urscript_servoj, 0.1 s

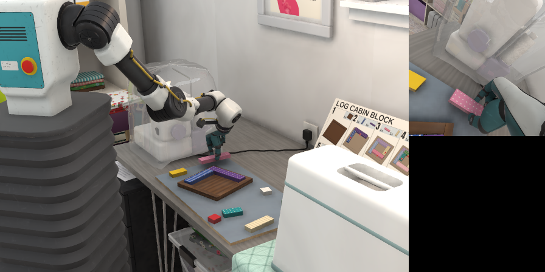R joints 28 19 52 51 -62 -65, 522 -328 47, 0 0 -100, 75 67 0, 13, tips 15 28 124, 15 67 125, 6 43 68, -9 40 60, -21 39 55. Torso joints 448. Base. Camera -1312 -894 841, 89 29 -35, 29 -95 -5
servoj([0.4809, 0.3343, 0.9104, 0.8843, -1.0757, -1.1283])
rq_move(221)
set_thumb([0.015, 0.028, 0.124])
set_index([0.015, 0.067, 0.125])
set_middle([0.006, 0.043, 0.068])
set_ring([-0.009, 0.040, 0.060])
set_little([-0.021, 0.039, 0.055])
set_torso([0.448])
set_base([0.000, 0.000, 0.0000])

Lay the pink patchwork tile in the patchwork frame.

servoj([0.3121, 0.3674, 1.2130, 0.8208, -1.0916, -0.8627])
rq_move(255)
set_thumb([0.016, 0.037, 0.122])
set_index([0.016, 0.057, 0.123])
set_middle([0.006, 0.043, 0.065])
set_ring([-0.010, 0.040, 0.059])
set_little([-0.021, 0.039, 0.053])
